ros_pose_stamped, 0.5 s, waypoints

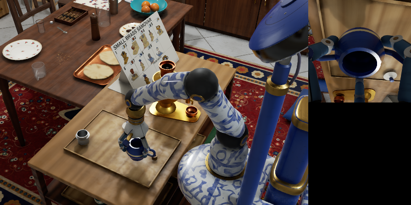R 396 101 102, 0 0 -100, 91 -40 0, 81, tips 0 -48 146, 42 25 147, -42 24 147. Base. Camera -138 959 1209, 36 -67 -65, -88 -48 0
pose: {position: {x: 0.3959, y: 0.1015, z: 0.1025}, orientation: {x: -0.838, y: -0.546, z: 0.000, w: 0.001}}
gripper: {position: 0.0809}
thumb: {thumb_x: 0.0000, thumb_y: -0.0483, thumb_z: 0.1464}
index: {index_x: 0.0422, index_y: 0.0245, index_z: 0.1465}
middle: {middle_x: -0.0418, middle_y: 0.0240, middle_z: 0.1467}
base: {forward: 0.0000, left: 0.0000, turn_left: 0.000}

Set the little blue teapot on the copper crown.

pose: {position: {x: 0.4173, y: -0.0381, z: 0.2150}, orientation: {x: -0.638, y: -0.770, z: 0.001, w: -0.002}}
gripper: {position: 0.0673}
thumb: {thumb_x: 0.0000, thumb_y: -0.0364, thumb_z: 0.1445}
index: {index_x: 0.0272, index_y: 0.0158, index_z: 0.1437}
middle: {middle_x: -0.0272, middle_y: 0.0154, middle_z: 0.1438}
base: {forward: -0.0001, left: 0.0000, turn_left: 0.000}
